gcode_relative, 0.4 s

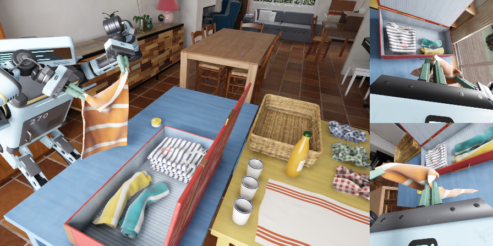R 486 -71 346, 65 46 -61, 14 -86 -49, 4. L 555 94 409, 57 -47 -68, -31 -88 36, 10. Base. Camera 1147 -613 740, -35 77 -54, 90 43 4

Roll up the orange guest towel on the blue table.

T1 G91 G1 X0.0 Y0.0 Z0.0 A0.0 B0.0 C0.0 S2.5
T2 G91 G1 X0.0 Y0.0 Z0.0 A0.0 B0.0 C0.0 S5.7
M100 (base) -11.0 46.6 -0.1
